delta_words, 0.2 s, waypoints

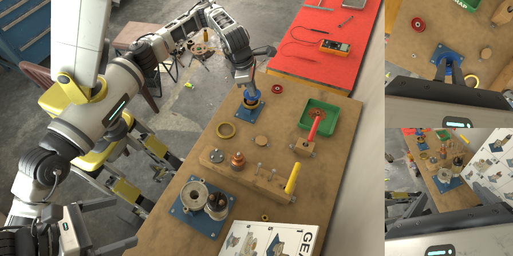R -212 515 126, 72 58 38, 60 -25 -76, 110. L 138 626 571, 30 95 -7, -24 1 -97, 15. Base. Camera 731, -9 82 56, 99 11 0

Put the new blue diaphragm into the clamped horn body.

L down 4 near 1 close 5 B500500500
